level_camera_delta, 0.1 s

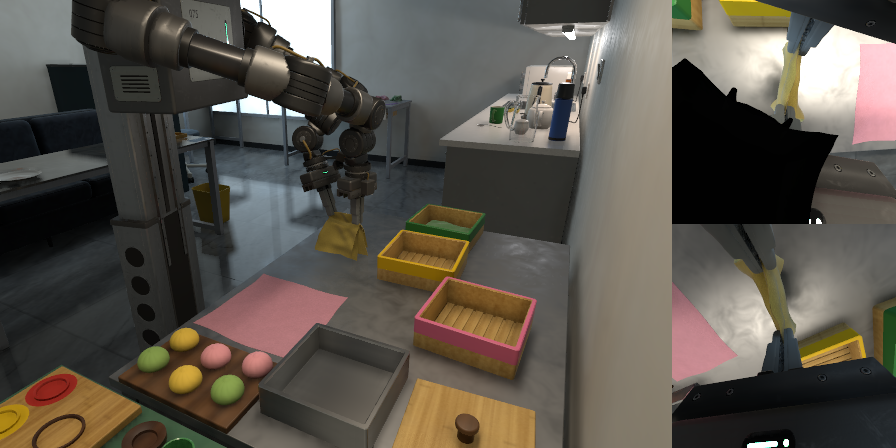R 52 419 1065, 0 100 0, 66 0 75, 3. L -16 417 1125, 30 92 -25, -66 1 -75, 2. Base. Camera 548, 0 38 93, 100 1 0

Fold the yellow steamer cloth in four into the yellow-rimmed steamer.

R503483492500517500497 L513483502500517501498 B500500500
